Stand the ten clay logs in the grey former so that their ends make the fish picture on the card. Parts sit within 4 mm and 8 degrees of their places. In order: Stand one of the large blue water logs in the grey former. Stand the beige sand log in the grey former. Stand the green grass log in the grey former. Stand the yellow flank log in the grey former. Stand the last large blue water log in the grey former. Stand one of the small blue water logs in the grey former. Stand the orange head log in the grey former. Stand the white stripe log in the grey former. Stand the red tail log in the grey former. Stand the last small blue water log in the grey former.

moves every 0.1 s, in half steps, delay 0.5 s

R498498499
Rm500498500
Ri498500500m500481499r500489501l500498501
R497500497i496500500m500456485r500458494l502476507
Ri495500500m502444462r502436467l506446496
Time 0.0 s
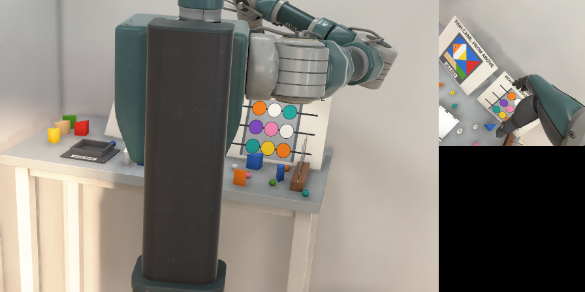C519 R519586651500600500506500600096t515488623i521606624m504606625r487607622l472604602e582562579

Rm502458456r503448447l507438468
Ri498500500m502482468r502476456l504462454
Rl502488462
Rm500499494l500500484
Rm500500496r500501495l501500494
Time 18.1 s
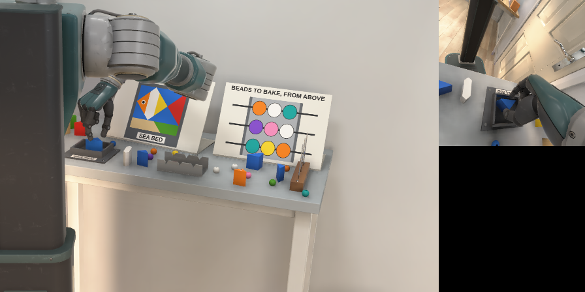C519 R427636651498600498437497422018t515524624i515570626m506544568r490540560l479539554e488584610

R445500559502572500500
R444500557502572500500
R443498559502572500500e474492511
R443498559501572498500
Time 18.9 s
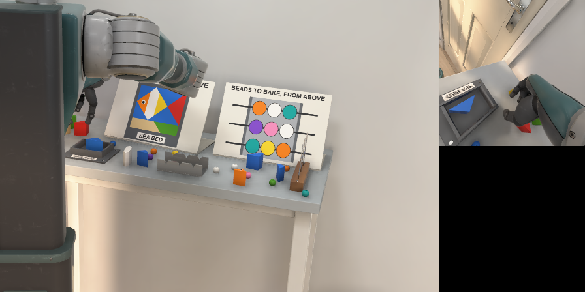C519 R410633670499600499401499487018t515524624i515570626m506543574r490540566l478539559e482583612

R478516520502528500500
R490516509502514500500
R496512501
hold
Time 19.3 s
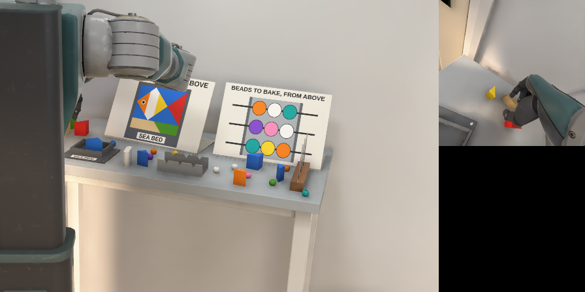C519 R399633682500600499407501536018t515524624i515570626m506543574r490540566l478539559e475580615

hold
hold
R499510496t500502500i500496500
R499520496498502500500t500505500i500494500
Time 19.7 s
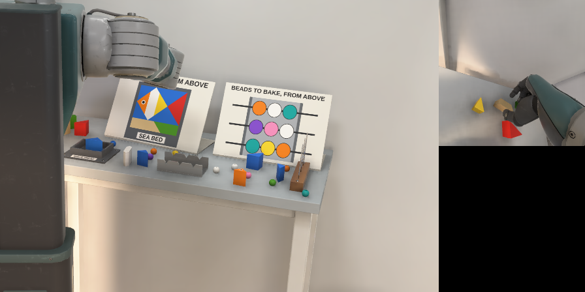C519 R394636688501600499417501556018t515524624i515570626m506543574r490540566l478539559e469580615

R499524496i500494500
R497520497t500504500i500494500
R497512497t500504500i501494500
Rt500504500i501494500
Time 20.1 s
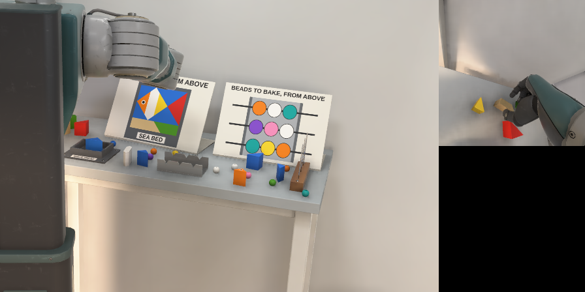C519 R394637688501600500417501556018t515524624i515570626m506543574r490540566l478539559e469580615

Rt500504500i501494500
Rt500504500i501494500
Rt500502500i500497499
Rt501506498i501493497m500500498r500500499l501500499
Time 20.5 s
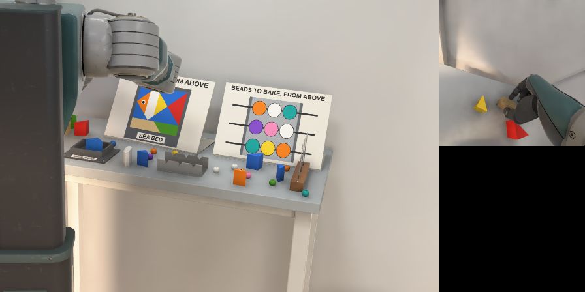C519 R394641688500600498418501557009t515529624i515562626m506543574r490540566l478539559e468583615

R499500496t501511496i501489495m500500497r500500497l501501497
Rt501512496i502489496m500500497
Ri502489496m500500497r500500497
R500492498m500500497r500500497l501500498
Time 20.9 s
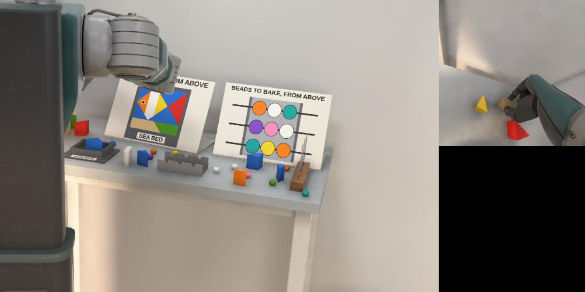C519 R394641688500600499418501557005t515531625i516558627m506543574r490540566l478539559e468583615

R500482498m500500497l500500498
R499460496m500500497r500500497l500500498e508476506
R499434494m500500497r500500497l500500498
R505426488500508500500
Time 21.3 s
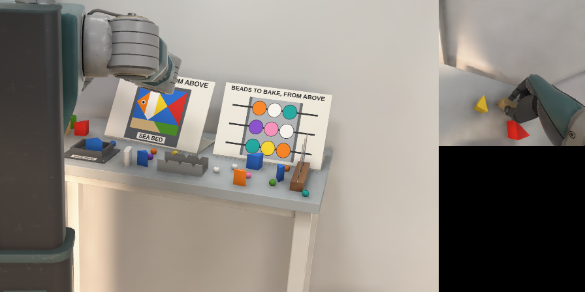C519 R394642688500600499418501557003t515532624i516557625m506544572r490540563l479540556e468583615

R510440475500522500500m500500497r500501497l500501498
R521466454500538498500
R531486435500554498500e568500485
R539496423498566499500m500501498r500501499l500501499
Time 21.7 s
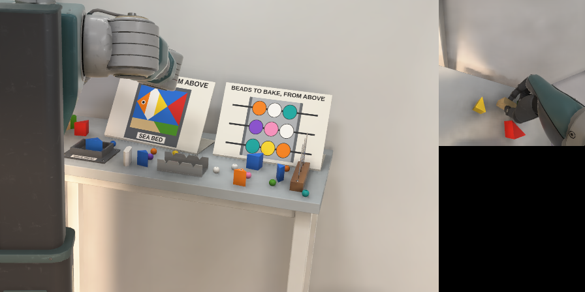C519 R394637687500600499418501557003t515532624i516557625m507544568r490540560l479540554e469581615

R541500418498572499500
R541500418497574497500
R541500418497576497500r499501499
R541500418497574497500
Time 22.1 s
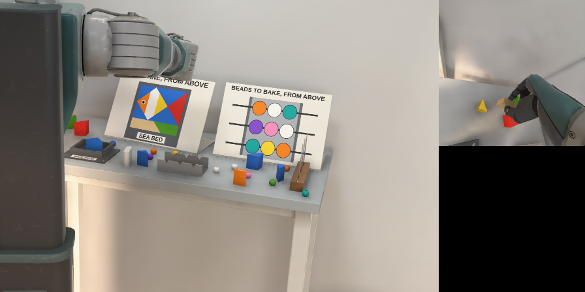C519 R398626682501600499429501571003t515532624i516557625m507544565r490541557l478541552e478575616

R542502420498572499500e503514495
R536504429498562499500
R528512446495550497500
R516522463495532497500
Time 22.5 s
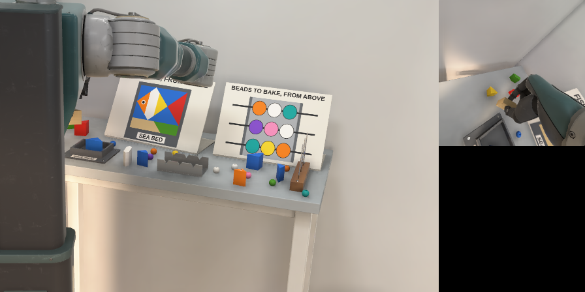C519 R407626666501600498472502596004t515532624i516557625m507545563r490542556l478541551e490577612

R505534480497516497500
R500536492
R500526498
R500514498
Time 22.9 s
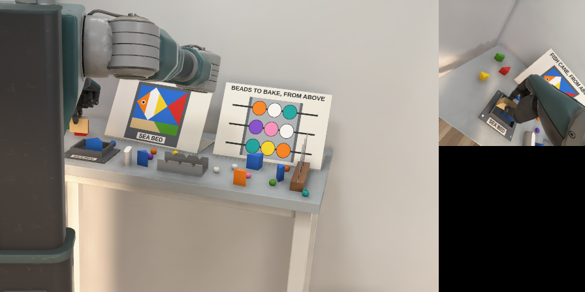C519 R415626651500600498517502598004t515532624i516557625m507545563r490542556l478542551e492580610

hold
hold
hold
R498500500502502500500
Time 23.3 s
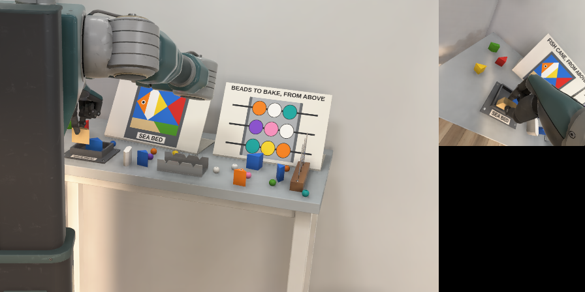C519 R416632648501600497528503596004t515532624i516557625m507545563r490542556l478542551e490584609

R499502504504504499500
R501504504
R500506502
R500508500502500500500
R500512498
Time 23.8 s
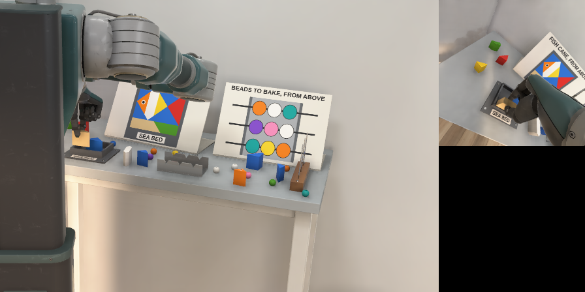C519 R417634648501600497528503596004t515532624i516557625m507545563r490542556l478542551e490585609

R497514497
R497518497
R498516499
R500514498
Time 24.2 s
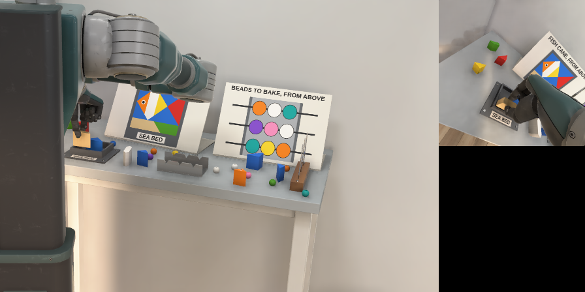C519 R417635649502600498530501596004t515532624i516557625m507545563r490542556l478542551e490586609

R500508498
hold
R498500499
Rt502512497r500501500
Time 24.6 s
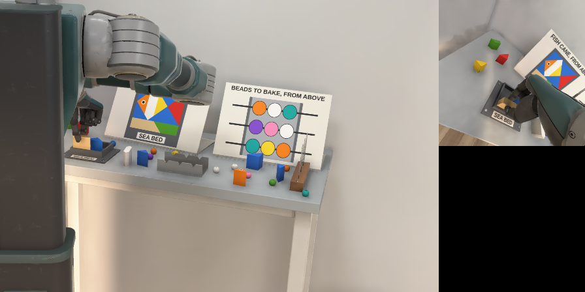C519 R417638649502600499529501596004t515532624i516557625m507545563r490542556l478542551e490588608

hold
hold
R500500498t501506498i501495498
Rt499500500i500499500r500499500
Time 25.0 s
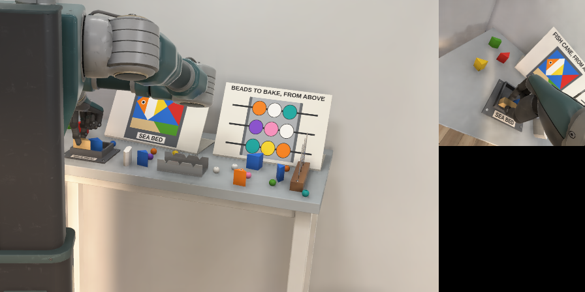C519 R417640649502600499529501596004t515532624i516557625m507545563r490542556l478542551e490588608

Rt500499500i500501500
Rt500498500i500501500
R498498499t500498500i500502500
R498494499t500497500i499502500
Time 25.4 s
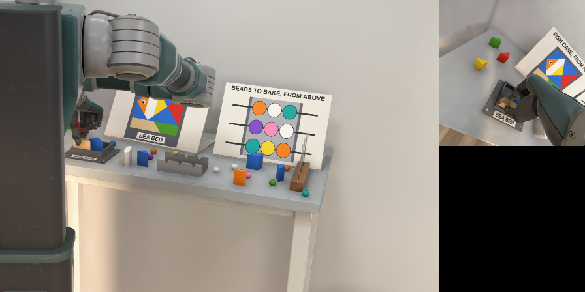C519 R417640649502600499529501596004t516532624i516557625m507545563r490543556l478542551e490588608

R498484499t500492500i499510500m500498503r500499502l500500502e501488504
R498474499t500493500i499510500m500497505r500498506l500499503e503484505
R496468507500496500500t500496500m500499507l501497504e502480508
R491470523500490500500m500500506l501498505
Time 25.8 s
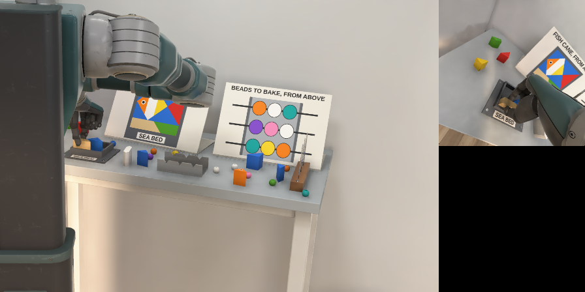C519 R417640649502600499529501596007t515530624i516559626m507545563r490542556l478542551e490588608

R479478557500478500500m500501506r500500502l500500503
R468492586500466502500m500500502r500500502l500500503
R459498611500456502500m500500502r500500502e472474519
R454498625502450501500m499501501r500500502l501499502
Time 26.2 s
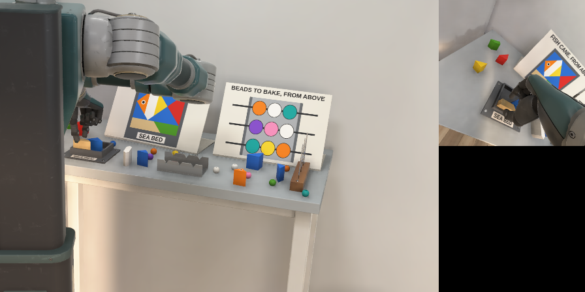C519 R417636649501600499529501596017t515523624i515569626m507542567r490540560l478541553e490586608

R454496631502448501500r500500502
R453498629502450501500m500501501
R458496615503454503500m500500501
R463498600503460503500
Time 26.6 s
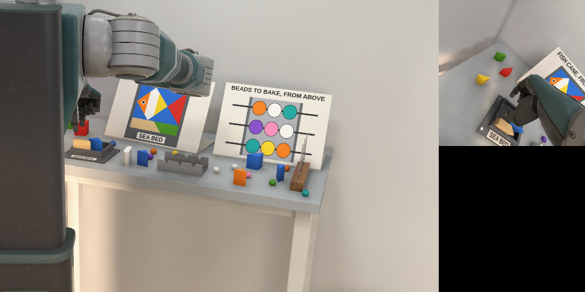C519 R412633662501600498512501599019t515523624i515570626m507543573r490540563l478539558e488583610

R473504581502468501500
R478512561504476501500
R486518534504486501500
R493516512
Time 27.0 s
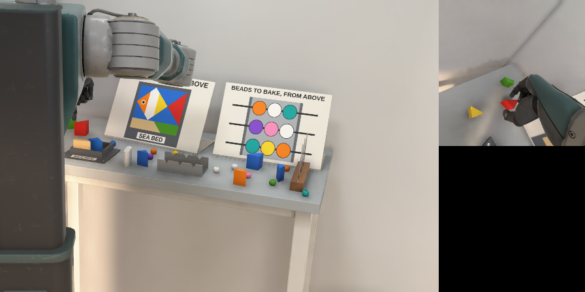C519 R404633688501600498478502597019t515523624i515571626m506544574r490540566l479539559e477578615

R498510500
R499504496
R499500496500500500500
hold
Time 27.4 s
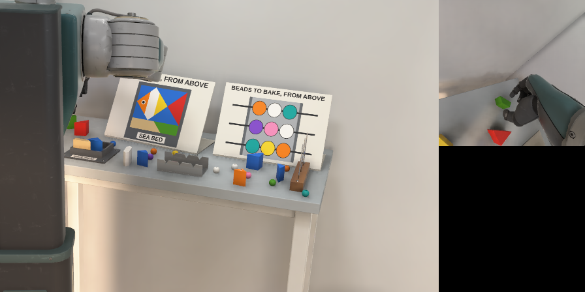C519 R398635704500600498458502591019t515523624i515571626m506543574r490540566l479539559e460576617

hold
R499508494t500503500i500496500
R499516494t500505500i500494500
R499520494500502500500t500505500i500494500
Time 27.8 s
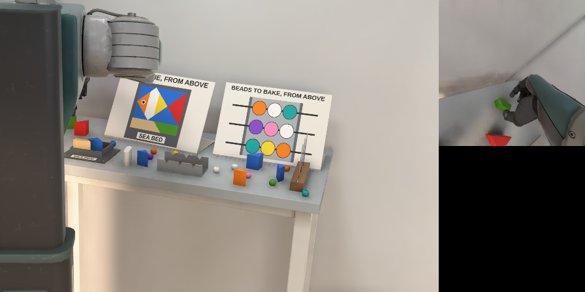C519 R398637705500600499457501590019t515523624i515571626m506543574r490540566l479539559e456577616

R499514496t500505500i500493500
R499508496t500504500i500493500
R499504496t500504500i500493500
Rt500504500i501493500
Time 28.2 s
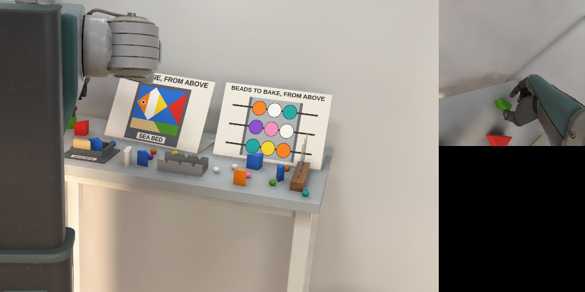C519 R398638705500600499457501590017t515525624i515569626m506543574r490540566l479539559e456577616

Rt500504500
Rt500503499i501495498
Rt500507497i501491496m500500498r500500498l500501499
Rt501512496i502487495m500500497r500500497l501500497
